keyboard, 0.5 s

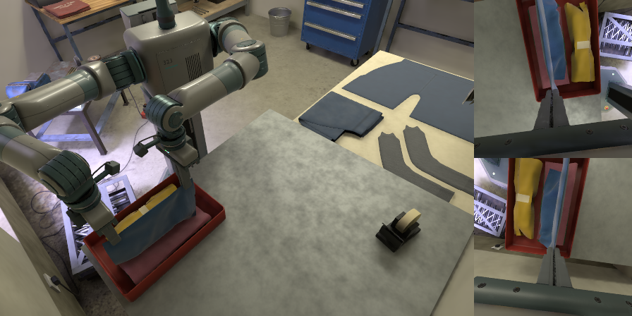R -351 687 375, 0 100 0, 72 0 -70, 2. L -186 688 545, 0 100 0, -71 0 70, 3. Base. Camera 887, -4 73 68, 100 5 0

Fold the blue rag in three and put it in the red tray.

R> d16 f24 s16 L> d16 f24 s16
